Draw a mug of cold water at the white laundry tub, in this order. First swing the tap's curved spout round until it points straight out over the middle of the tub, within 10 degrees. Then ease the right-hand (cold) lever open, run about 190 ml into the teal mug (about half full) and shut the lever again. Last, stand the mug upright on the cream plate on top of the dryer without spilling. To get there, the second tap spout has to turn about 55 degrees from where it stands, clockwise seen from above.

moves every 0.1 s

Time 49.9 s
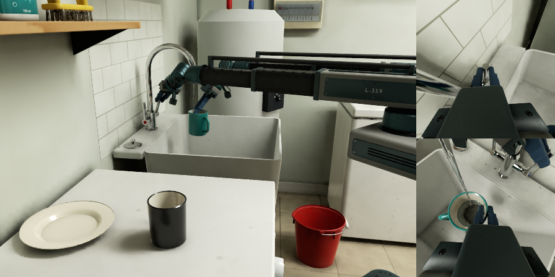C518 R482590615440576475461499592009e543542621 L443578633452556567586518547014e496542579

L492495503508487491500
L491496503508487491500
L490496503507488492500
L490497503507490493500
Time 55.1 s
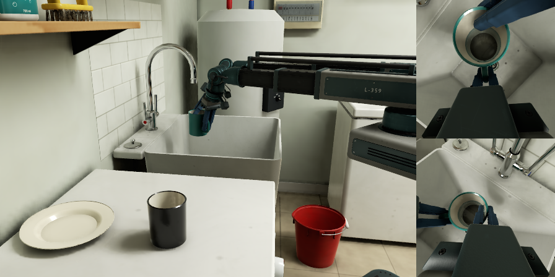C518 R482590615441577475461500592009e543542621 L496601598479594527580500561011e531542568

hold
R501497500500500500500
hold
hold
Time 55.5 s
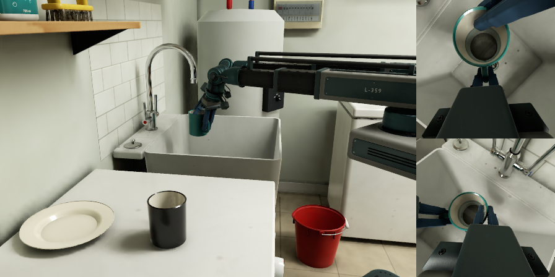C518 R482590615441577475461500592009e543542621 L496601598480594527579500561011e530542568

hold
R502497500500500500527
hold
hold
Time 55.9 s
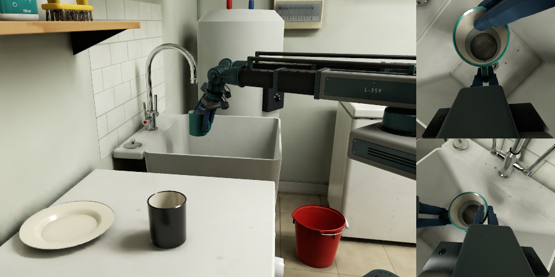C518 R482590615441577475461500592009e543542621 L496601598480594527579500561011e530542568

hold
hold
hold
R503494500499500502500
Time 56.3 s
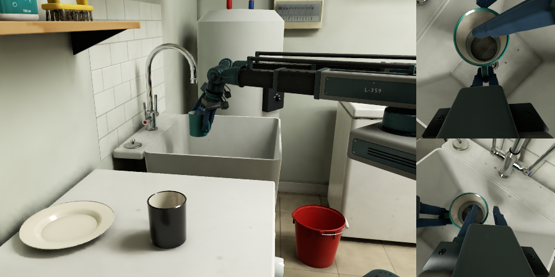C518 R482590615441577475461500592036e543542621 L496601598480594527580500560011e530542568

R507487502497501507500
R513480504496501511500
R518474506494500514500
R520471507494499515500
